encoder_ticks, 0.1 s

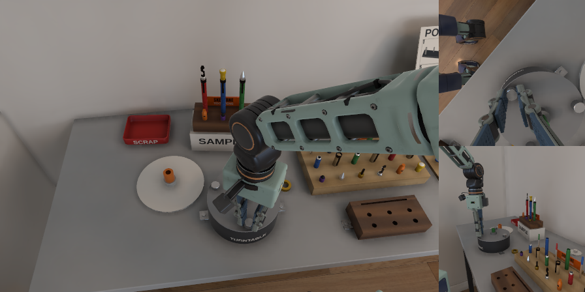R joints 7 2 -1 129 0 49 -114, 361 -44 93, 0 0 -100, 96 28 0, 19. Torso joints 242. Base. Camera 183 225 695, 45 -47 -76, -73 -68 -2
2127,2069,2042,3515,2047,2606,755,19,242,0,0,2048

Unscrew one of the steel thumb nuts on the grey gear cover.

2133,2069,2047,3515,2048,2606,503,29,242,0,0,2048
